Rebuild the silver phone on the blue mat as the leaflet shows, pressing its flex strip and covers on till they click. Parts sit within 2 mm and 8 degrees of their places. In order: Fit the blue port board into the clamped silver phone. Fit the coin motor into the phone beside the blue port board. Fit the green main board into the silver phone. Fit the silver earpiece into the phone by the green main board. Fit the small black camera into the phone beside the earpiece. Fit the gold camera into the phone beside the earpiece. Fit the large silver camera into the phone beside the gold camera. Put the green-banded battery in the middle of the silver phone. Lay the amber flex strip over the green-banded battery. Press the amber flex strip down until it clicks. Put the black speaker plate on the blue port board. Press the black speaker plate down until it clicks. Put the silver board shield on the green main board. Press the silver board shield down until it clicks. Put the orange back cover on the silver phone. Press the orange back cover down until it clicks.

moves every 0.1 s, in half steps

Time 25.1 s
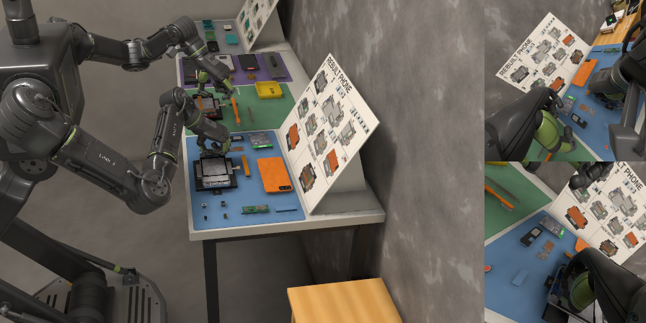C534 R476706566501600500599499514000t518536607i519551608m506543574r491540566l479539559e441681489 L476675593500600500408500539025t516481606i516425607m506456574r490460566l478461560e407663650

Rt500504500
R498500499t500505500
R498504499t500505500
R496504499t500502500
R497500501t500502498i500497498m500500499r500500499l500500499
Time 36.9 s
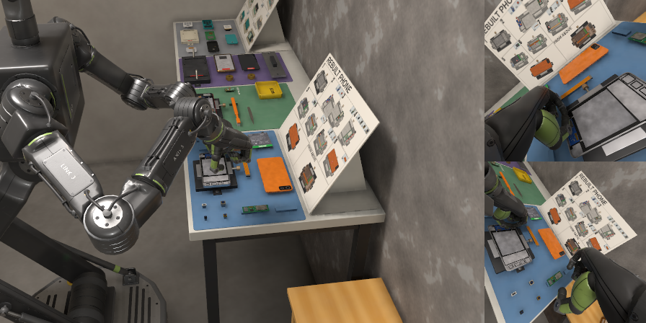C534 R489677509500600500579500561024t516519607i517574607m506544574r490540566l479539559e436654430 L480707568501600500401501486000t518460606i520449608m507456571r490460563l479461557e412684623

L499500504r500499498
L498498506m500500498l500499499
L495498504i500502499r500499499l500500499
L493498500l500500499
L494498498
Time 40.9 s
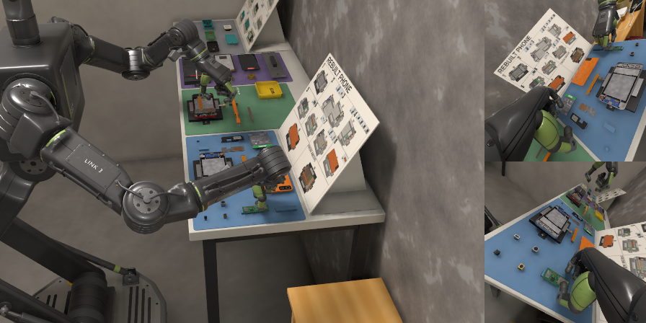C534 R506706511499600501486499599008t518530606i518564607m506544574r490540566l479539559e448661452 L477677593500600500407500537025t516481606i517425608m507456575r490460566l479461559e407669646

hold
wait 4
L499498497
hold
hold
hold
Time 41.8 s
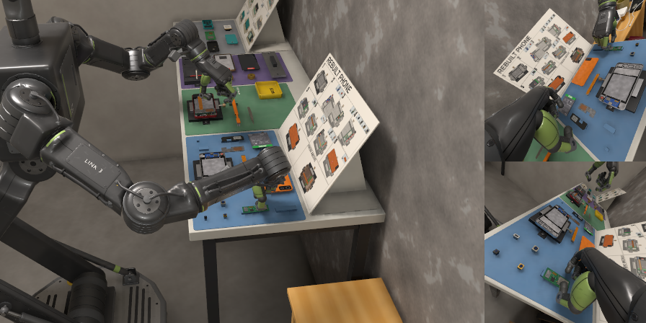C534 R506707511499600501486499599008t518530606i518564607m506544574r490540566l479539559e448662452 L477677593500600500407499537025t516481606i517425608m507456575r490460566l479461559e407669645

R497510498e502498501
R496524499500498500500e501502503
R496526499
R497518501
R497508501
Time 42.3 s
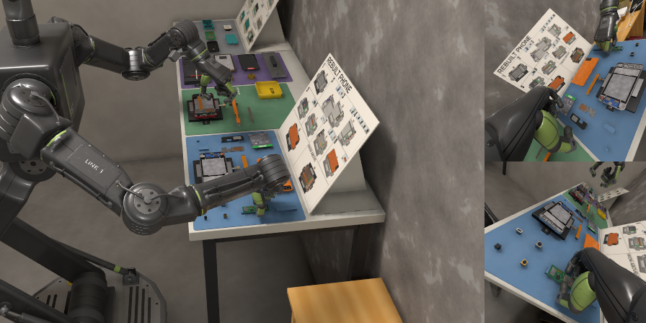C534 R506712511499600501485499599008t518530606i518564607m506544574r490540566l479539559e447663452 L477677593500600500407500537025t516481606i517425608m507456575r490460566l479461559e407669645

R497504501
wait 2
Rt500504500i500495500
Ri500500501
hold
Rt500502499i500498499
Rt501503499i501496498m500500497r500500497l500500497
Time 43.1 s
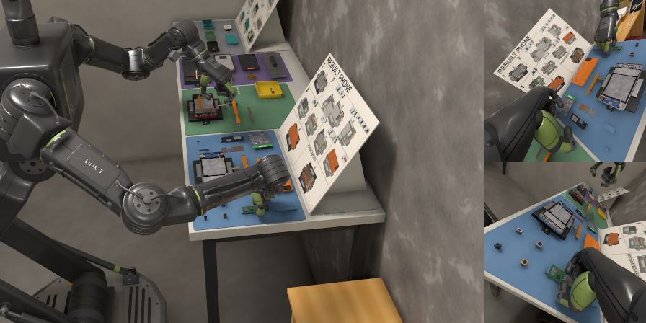C534 R505712511499600501485499599007t517532606i518564608m506544574r490540566l479539559e447663452 L477677593500600500407500537025t516481606i517425608m507456575r490460566l479461559e407669645

hold
Rm500500497l501500497
Rt500503499m500500497r500500497l501501498
hold
Ri500497499l500500498
Rt500499500i500501500m500500501r500500501l500499500
R498498499i500502501m500500502r500500502l500499501
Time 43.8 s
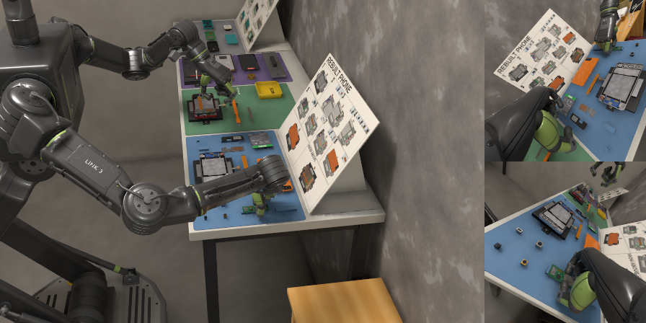C534 R505712511499600501485499599005t518532606i518562607m506544569r491540561l479540555e447663452 L477677593500600500407500537025t516481606i517425608m507456575r490460566l479461559e407669645

R498492499
R497482501
R497472501m500500501r500500501l500500501
R498470499t500499501m500500502r500500502l500500502
R498478499i499500500m500500502
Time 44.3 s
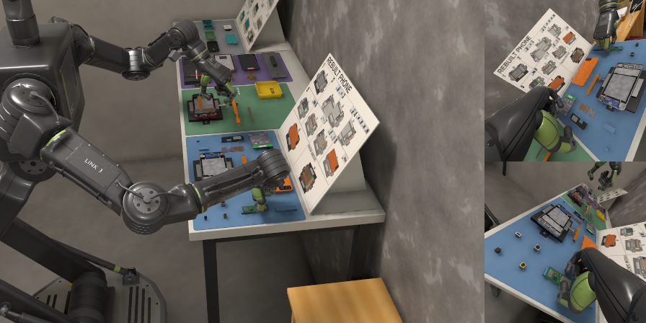C534 R505708511499600501485499599007t518531606i518564608m506544572r491540563l479539557e448661451 L477677593500600500407500537025t516481606i517425608m507456575r490460566l479461559e407669645

R497488501m500500502r499500502l500500502
R499494502
R500496500m500500501r500500501l500500501
Rr500500501
hold
hold
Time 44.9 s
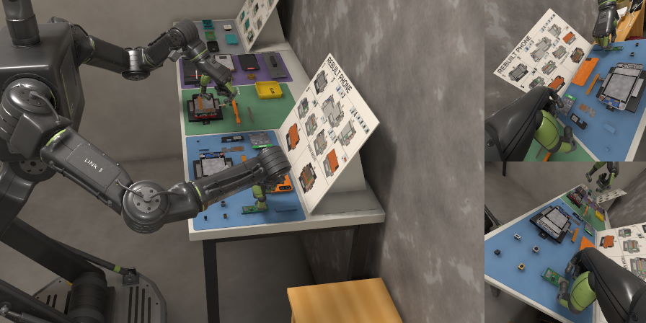C534 R506706511499600501485499599008t518531607i518564608m506544574r490540566l478539559e448661451 L477677593500600500407500537025t516481606i517425608m507456575r490460566l479461559e407669645

R497512501500498500500
R497524501
R497526501
R497520501
R497510501
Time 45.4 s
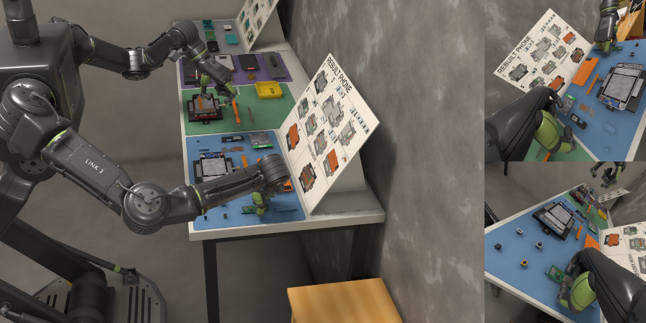C534 R505712512499600501484499599008t518531606i518564608m506544574r490540566l478539559e447663453 L477677593500600500407500537025t516481606i517425608m507456575r490460566l479461559e407669645

R498502499
Rt500505500i501495500
Ri500499500
Rt500503500
R498502499t500502498i500498498 L498498499
Rt501503498i501495498m500500497r500500497l501501498
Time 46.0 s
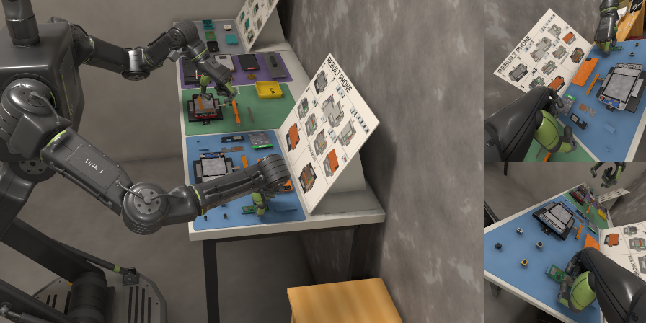C534 R505712511499600501484499599007t518532606i518564608m506544574r490540566l478539559e447663453 L477677593500600500407500537025t516481606i517425608m507456575r490460566l479461559e407669645

hold
Rt500503499m500500497r500500497l501500497
Rm500500497r500500497l500500498
hold
Rt500503499i500497499l500500499
Rt500501500i500499500m500500501r500500501
R498500499t500499500i500501500m500500502l500500501
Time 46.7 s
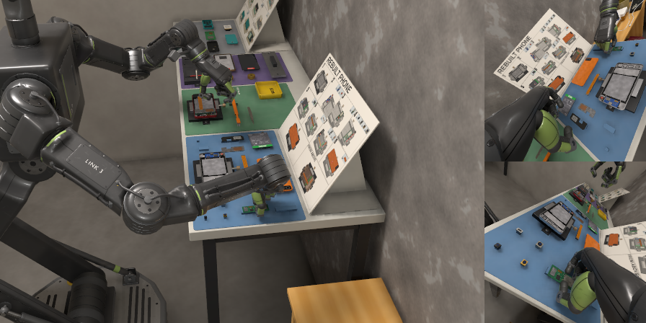C534 R505712512499600501484499599007t518531606i518563608m506544569r490540562l479540555e447663453 L477677593500600500407500537025t516481606i517425608m507456575r490460566l479461559e407669645

R498492499
R498484499
R498472499i500499500m500500501r500500501l501500501
R497470501i500499500m500500502r500500502l500500502
R497478501m500500503
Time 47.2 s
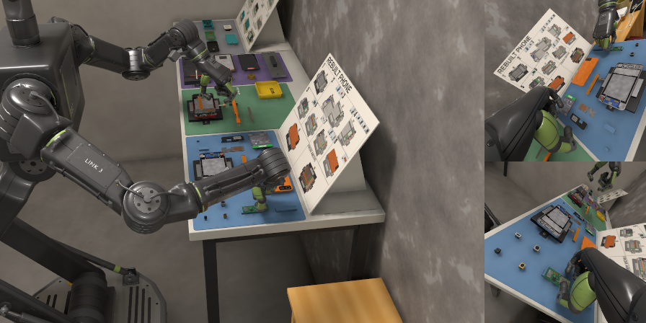C534 R505707512499600501484499599008t518531606i518563608m506544572r490540564l479540558e448661452 L477677593500600500407500537025t516481606i517425608m507456575r490460566l479461559e407669645

R497488501r500500502l500500502
Rr500500502
hold
hold
R498510499500498500500m500500501
R498522499
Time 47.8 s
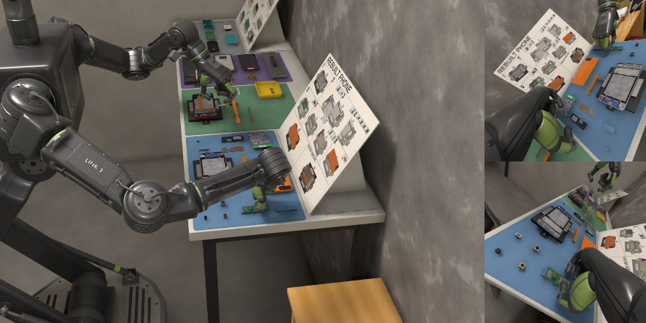C534 R505708511499600501483499599008t518531606i518563608m507544574r490540566l478540559e448661452 L477677593500600500407500537025t516481606i517425608m507456575r490460566l479461559e407669645

R497524501
R498518499
R498510499
hold
hold
R497498501t500505500i501495500
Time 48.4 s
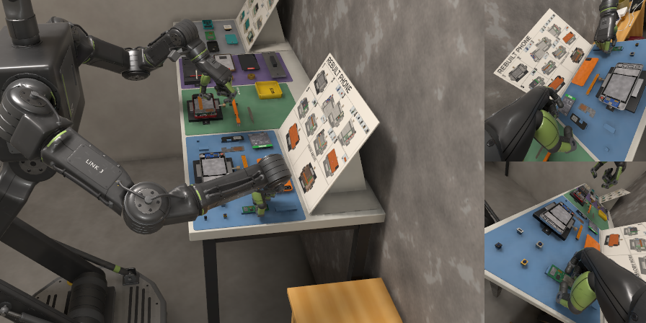C534 R505712511499600501483499599008t518531606i518563608m507544574r490540566l478540559e447663453 L477677593500600500407500537025t516481606i517425608m507456575r490460566l479461559e407669645

hold
Ri500495500
Rt500500499i500499499
Rt500502498i500497498m500500498r500501499l500500499
Rt501504497i501495497m500500497r500500497l501500497
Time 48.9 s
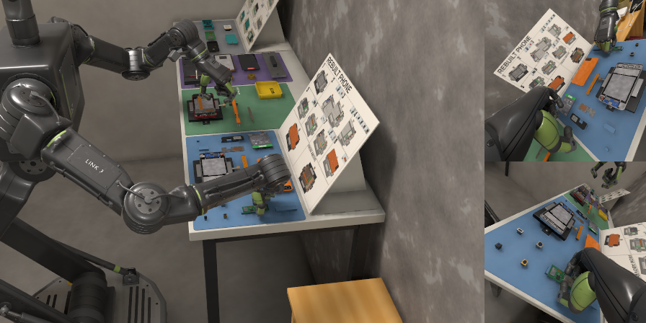C534 R505712511499600501483499599005t517532606i518561608m507544574r490540565l478540559e447663453 L477677593500600500407500537025t516481606i517425608m507456575r490460566l479461559e407669645

Ri501496498
Rt501505498i501495498m500500497r500500497
Rt500505498m500500497r500500497l500500498
Rm500500497r500500497l500500498
Rm500500497r500500497l500500498
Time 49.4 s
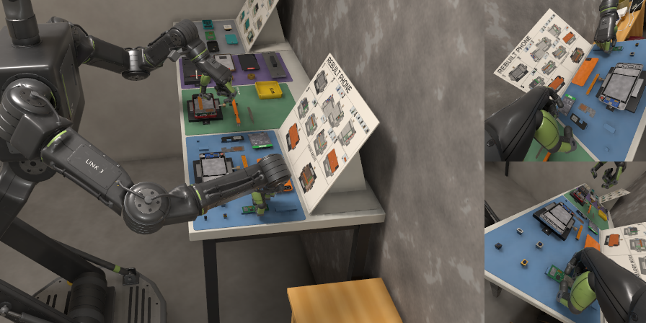C534 R505712512499600501483499599005t518532607i518561608m507544569r490540561l479540555e447663453 L477677593500600500407500537025t516481606i517425608m507456575r490460566l479461559e407669645

Rm500500497r500500497l500501498
R498494499
R497486501m500500497r500501498l500501498
R494470506
R487456513
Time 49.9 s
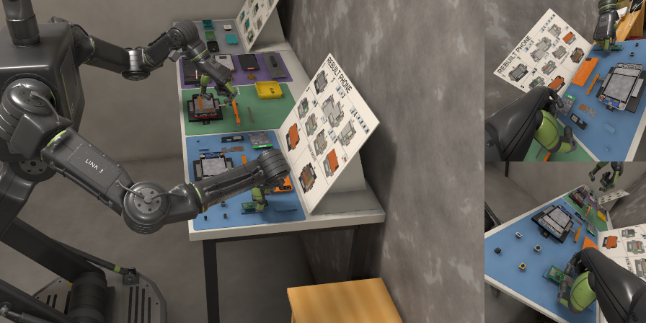C534 R505708512499600501483499599005t518532607i518561608m507544565r491541558l478541552e448662453 L477677593500600500407499537025t516481606i517425608m507456575r490460566l479461559e407669645

R473444526m500501498r499501499l500501499
R460442538e501486488
R448462552500502500500
R439486563r500501499 L497498501
R434498567
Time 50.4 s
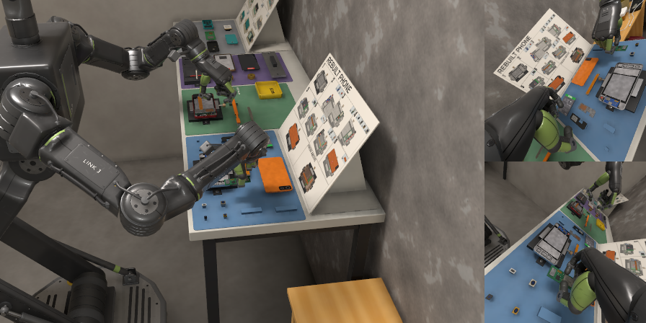C534 R492698526499600500484500599006t518532607i518561608m507545563r490542557l478542551e447661450 L477677593500600500407499537025t516481606i517425608m507456575r490460566l479461559e407669645

R434500567
R437506562
R445514554500502500500
R465528534
R487534513
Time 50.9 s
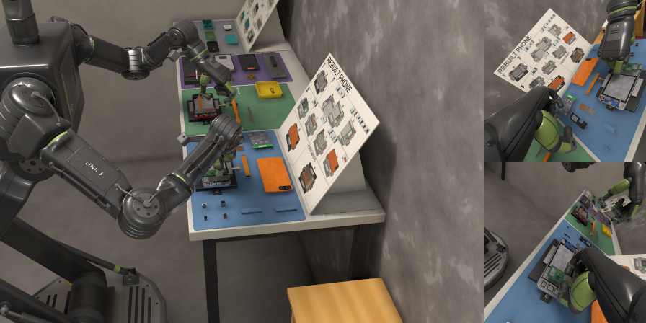C534 R479703539499600500485500599006t518532607i518561608m507545563r490542556l478542551e445667454 L477677593500600500407500537025t516481606i517425608m507456575r490460566l479461559e407669645

R496526502
hold
R498500499
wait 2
R498504496
R498508496
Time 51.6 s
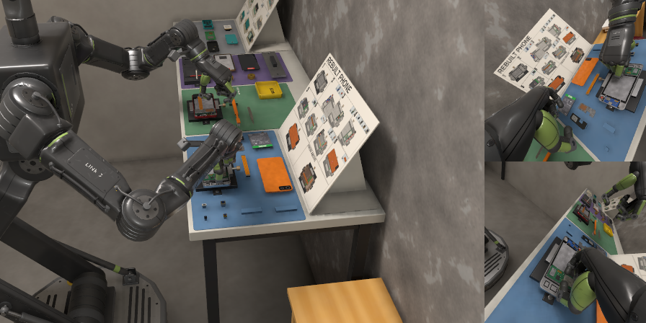C534 R478706539499600500485500599006t518532607i518561608m507545563r490542556l478542551e444669454 L477677593500600500407500537025t516481606i517425608m507456575r490460566l479461559e407669645

R499506497
R502502501
R498500503
hold
R496500499
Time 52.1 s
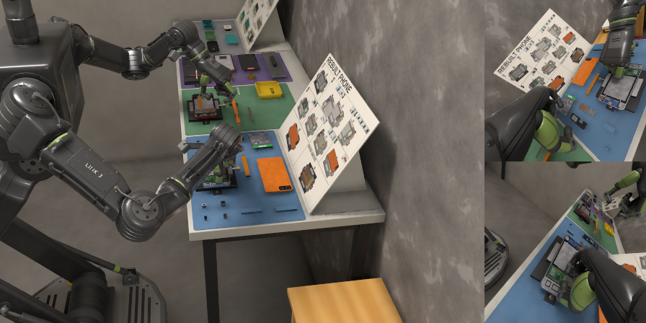C534 R478708539499600500485500599006t518532607i518561608m507545563r490542556l478542551e444669454 L477677593500600500407500537025t516481606i517425608m507456575r490460566l479461559e407669645

R495500497
R498500496
R501500496
R501500498
R503502499
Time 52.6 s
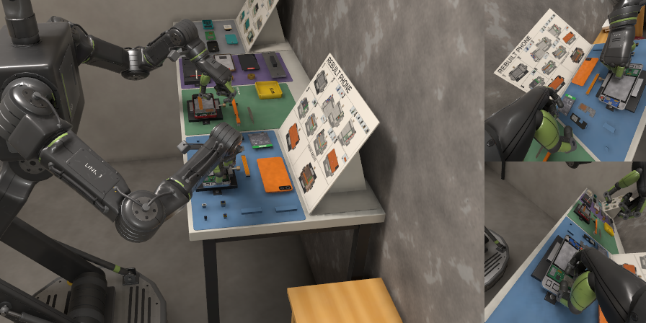C534 R478708539499600500485500599006t518532607i518560608m507545563r490542556l478542551e444669454 L477677593500600500407500537025t516481606i517425608m507456575r490460566l479461559e407669645

R500502500
R498502499t500504498i500497499r500501499
Rt500501499i500499499r500501500
Rt500499500i500501500r500499500
Rt500498500i500502500r500499500
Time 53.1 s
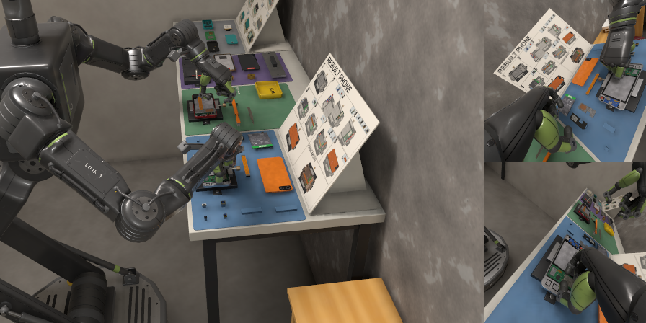C534 R479708539499600500485500599006t518532607i518561607m507545563r490542556l478542551e444669454 L477677593500600500407500537025t516481606i517425608m507456575r490460566l479461559e407669645

hold
R503494499
R507486500t500505500i500496501m500499511r500499510l501497508
R506486502t500505500i500496501
Ri500495500
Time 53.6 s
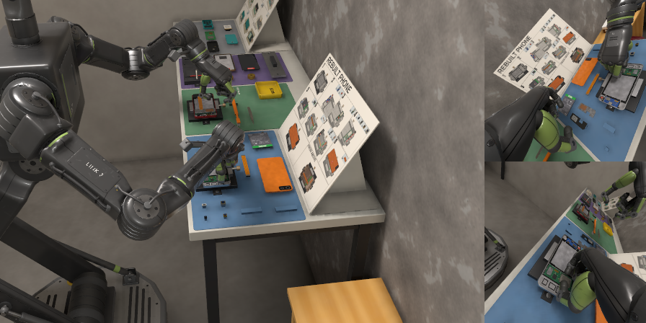C534 R480706539499600500485500599002t518534607i518559608m507543571r490540563l479539557e444668455 L477677593500600500407500537025t516481606i517425608m507456575r490460566l479461559e407669645

Rt500503500i501495500r500500503
Ri501495500
Ri501495500
Rt499502500i500496500
Rt500503500
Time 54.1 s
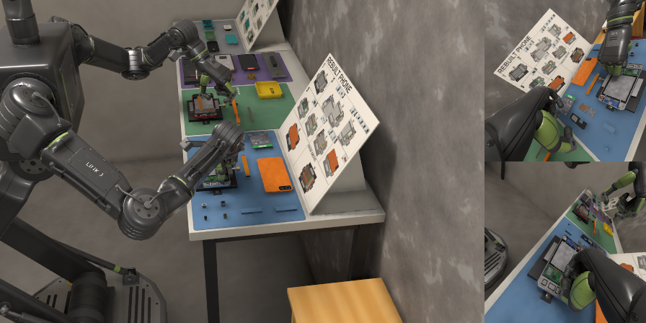C534 R480706539499600500485500599000t518537607i519552608m507544574r490540566l479539559e444668455 L477677593500600500407500537025t516481606i517425608m507456575r490460566l479461559e407669645

Rt500504500
R498502499t500505500
R498506499t500500499i500499499
R497504498t500502498i501497498m500500499r500500499l500500499
Rm500500497r500500497l500501498
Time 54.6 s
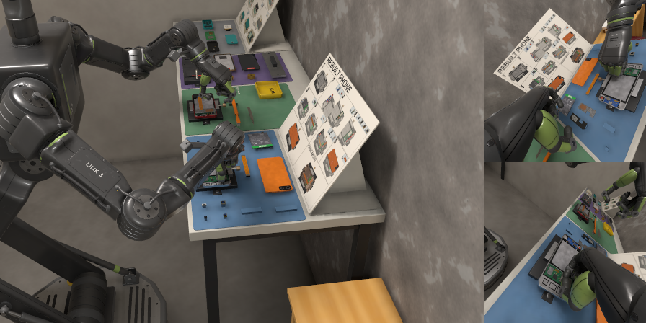C534 R480707539499600500485500599000t517539607i519552608m507544574r490540566l479539559e444669455 L477677593500600500407500537025t516481606i517425608m507456575r490460566l479461559e407669645

R497500501
R501500503m500500497r500500497l500500498
R503500499m500500497r500500497l500500498
R502500497i500498499r500501498
R499502494r500501498l500501498
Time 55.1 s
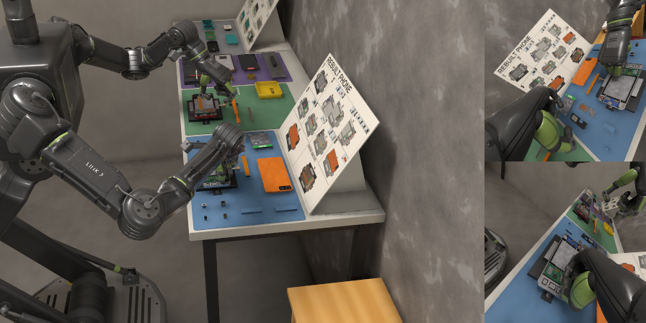C534 R480707539499600500485500599000t517539606i520551607m507544569r490540562l478539556e444669455 L477677593500600500407500537025t516481606i517425608m507456575r490460566l479461559e407669645

R497502493
R498502496
R497502501t501505498i501496498m500500499
Rm500500497r500501498l500501498
Rr500500497
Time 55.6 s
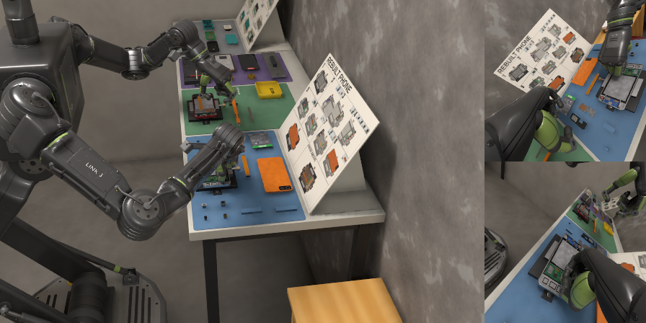C534 R480707539499600500485500599000t517540606i520550607m507544568r490541560l478540554e444669455 L477677593500600500407500537025t516481606i517425608m507456575r490460566l479461559e407669645

Rm500500497r500501497
Rm500500497r499501498l500501498
R496500499r499501498
R496492499m500501498
R497484498500502500500r500501499
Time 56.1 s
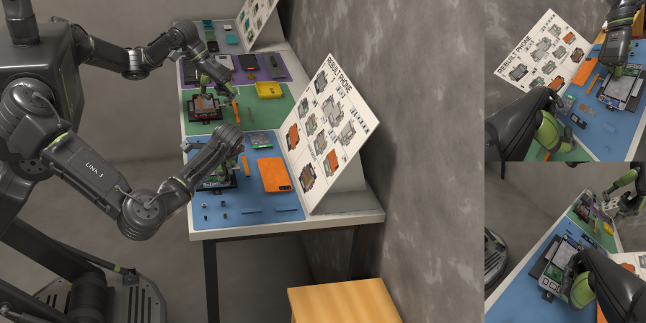C534 R480707539499600500485500599000t517540606i520550607m507544563r490542556l478542551e444669455 L477677593500600500407500537025t516481606i517425608m507456575r490460566l479461559e407669645

R497478493500508500500t501502499i500499499m500500502r500500502l501499501
R496478488500516500500t500497500i499505500m500499507r500498506l501499503
R493476481500526500500t500493501i498510501m499500508r500498505l501498504
R491474477500532500500t500493501m499500506r500498507l501498506
R491480477501534498500t500495500m500500505e484492463
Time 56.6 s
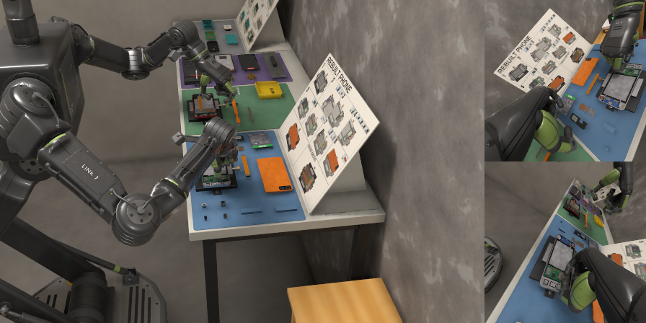C534 R479701535499600500504500600002t518535607i519559608m506544571r490541562l479540556e442667449 L477677593500600500407500537025t516481606i517425608m507456575r490460566l479461559e407669645

R491490477501534498500r500500504l500499504
R491496477500534500500m500500502
R493498478500536500500m500500501r500500501
R492498476500536500500
R491498477500534500500
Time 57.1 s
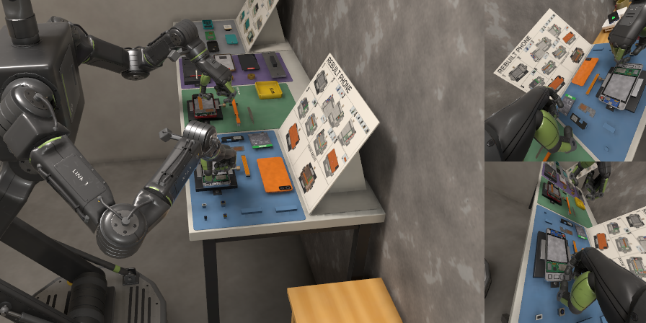C534 R477700529500600500537500593004t518533606i518561608m506544574r490540566l478539559e436667440 L477677593500600500407500537025t516481606i517425608m507456575r490460566l479461559e407669645

R491498477500534500500
R491498477500536500500
R492498476500536500500
R491498477500534500500
R491498477500534500500
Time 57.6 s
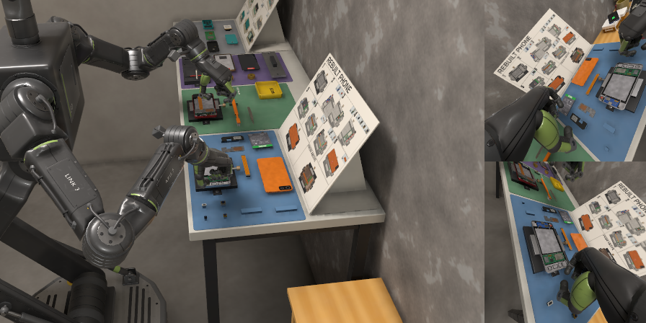C534 R475700523500600501566499575004t518533606i518561608m506544574r490540566l478539559e431669435 L477677593500600500407500537025t516481606i517425608m507456575r490460566l479461559e407669645

R491498477498534499500
R491500477497534501500
R491500477500536500500
R491498477500536500500
R491498477500534500500
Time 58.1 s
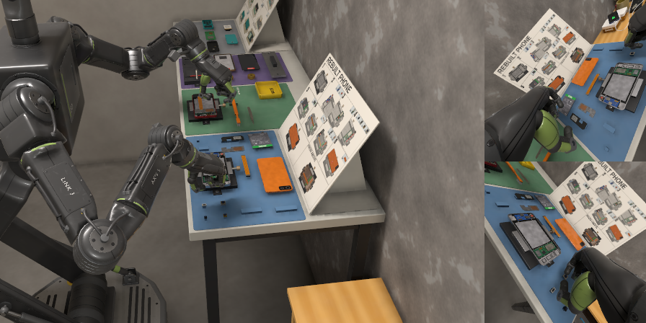C534 R474700516500600500587500549004t518533606i518561608m506544574r490540566l478539559e427672434 L477677593500600500407500537025t516481606i517425608m507456575r490460566l479461559e407669645

R492502480500534500500
R492506480500534500500
R493514478498534499500e492512504
R491524477497532501500
R493524481499526502500
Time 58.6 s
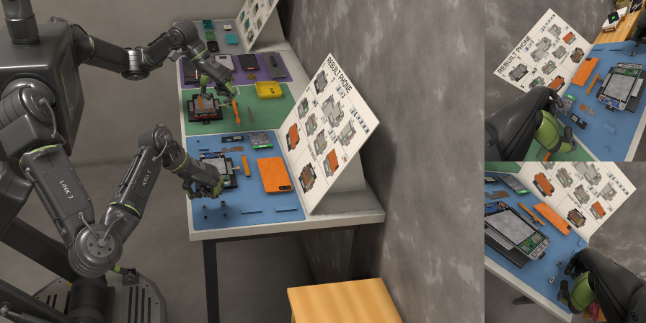C534 R472704510501600499598500519004t518533606i518561608m506544574r490540566l478539559e424675435 L477677593500600500407500537025t516481606i517425608m507456575r490460566l479461559e407669645

R494518487500518500500
R496510492498510499500
hold
R498500499500500500500
R500498500
hold
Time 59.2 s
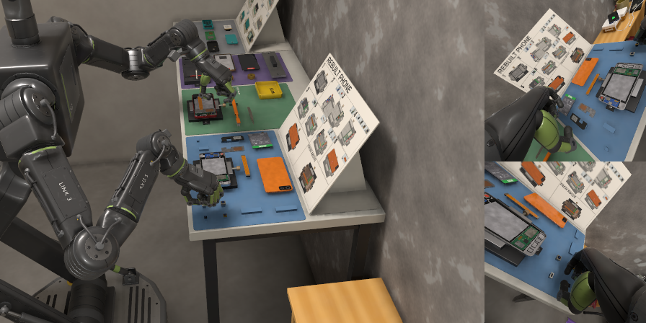C534 R471707508500600499600500510004t518533606i518561608m506544574r490540566l478539559e422677435 L477677593500600500407500537025t516481606i517425608m507456575r490460566l479461559e407669645

hold
R497498501
hold
R498500503
R497506512
R497512522
R498514525
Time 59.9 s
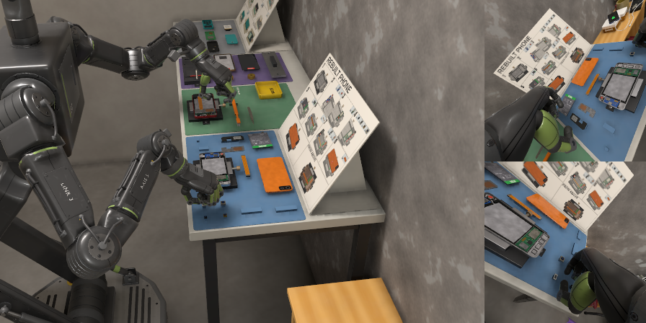C534 R471708511500600499600500510004t518533606i518561608m506544574r490540566l478539559e423679438 L477677593500600500407500537025t516481606i517425608m507456575r490460566l479461559e407669645

R497514522
R498514511
R498514503
hold
R498502499503500499500
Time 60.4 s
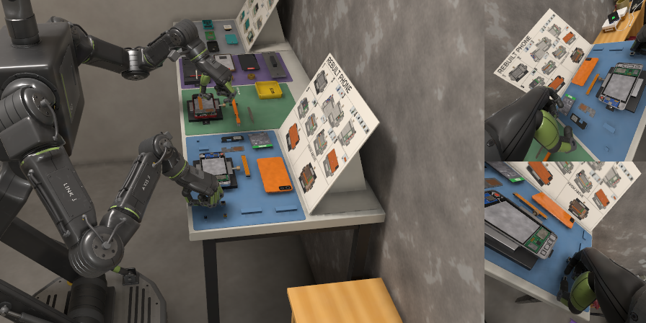C534 R471712514500600499600500510004t518533606i518561608m506544574r490540566l478539559e422681440 L477677593500600500407500537025t516481606i517425608m507456575r490460566l479461559e407669645

hold
R498498499500500500500t500505500i501494499
hold
hold
Rt500499499i500499499
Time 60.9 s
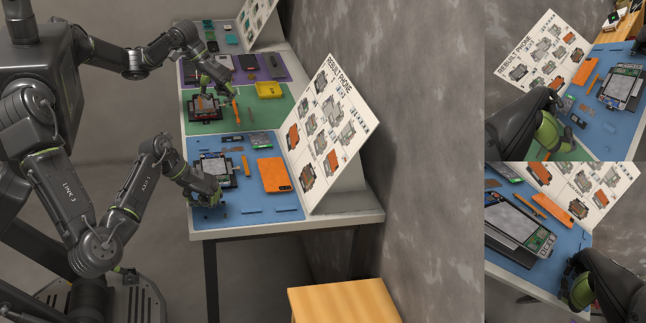C534 R471712514500600500600500510001t517535607i519558609m506544574r490540566l478539559e422681440 L477677593500600500407500537025t516481606i517425608m507456575r490460566l479461559e407669645

Rt500502498i500497498m500500498r500500498l501500499
Ri501496497m500500497r500500497l501500497
Rt501504498m500500497
Rm500500497r500500497
Rm500500497r500500497l501500497
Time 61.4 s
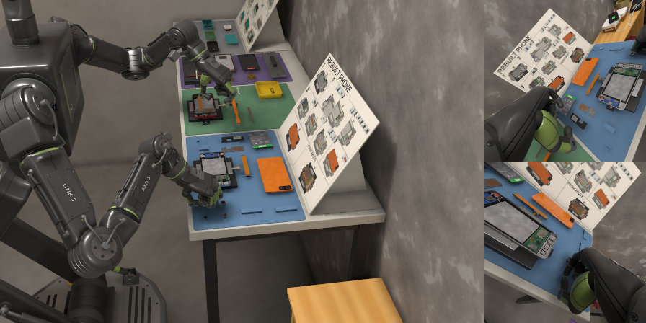C534 R471712514500600500600500510001t518534606i519557608m506544571r490540563l479539557e422681440 L477677593500600500407500537025t516481606i517425608m507456575r490460566l479461559e407669645

Rm500500497
Rm500500497r500500497
R497496501i500496499m500500497r500501497l500501498
R497492501
R501478503m500501498
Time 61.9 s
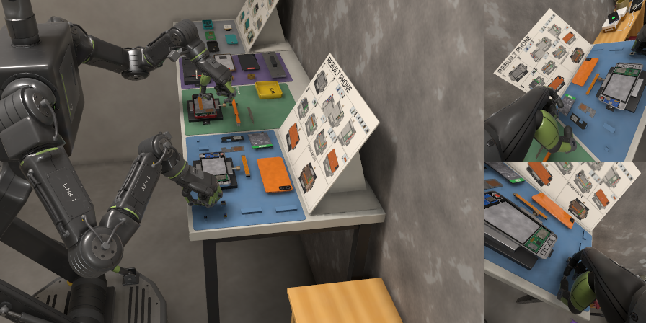C534 R471712514500600500600500510001t518534606i519557608m507544566r490541559l479540553e422681440 L477677593500600500407500537025t516481606i517425608m507456575r490460566l479461559e407669645

R501462506
R506452521r500501499l500501499
R512452544
R520464564500502500500e553502572
R522486575
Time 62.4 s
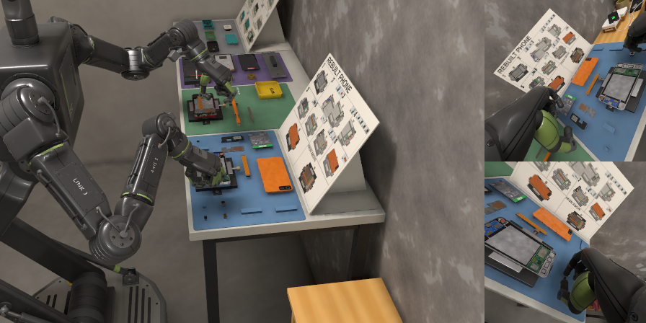C534 R474701523500600500600500509001t518534606i519557608m506545565r490541558l479541552e432681451 L477677593500600500407500537025t516481606i517425608m507456575r490460566l479461559e407669645

R518508563
R509526533
R502528511
R499516502
hold
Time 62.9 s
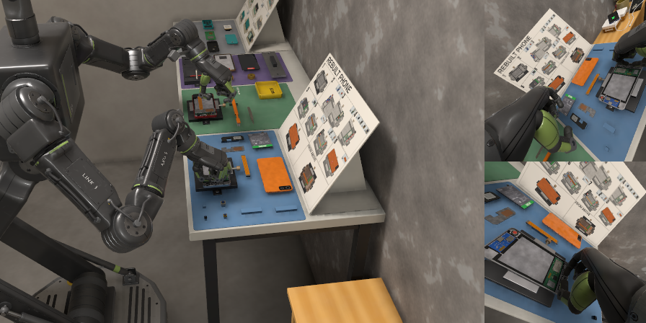C534 R477706533500600500600500509001t518534606i519557608m506545565r490542558l479541552e434683460 L477677593500600500407500537025t516481606i517425608m507456575r490460566l479461559e407669645

R499500497
hold
hold
hold
R498502499
R498506499
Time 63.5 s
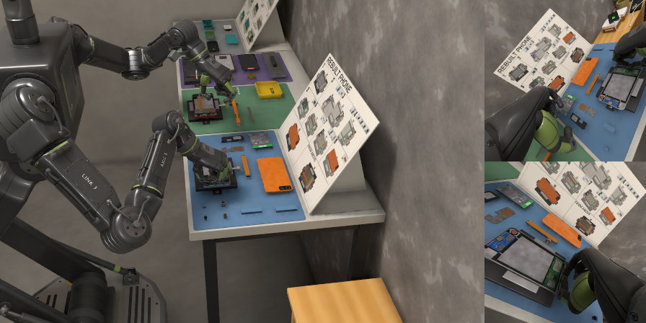C534 R477706532501600500600499509001t518534606i519557608m506545565r490542558l479541552e433683459 L477677593500600500407500537025t516481606i517425608m507456575r490460566l479461559e407669645

R498506499
R498504499t500503498i500497498
Rt500501500i500499500
Rt500499500i500501500
Rt500498500i500502500
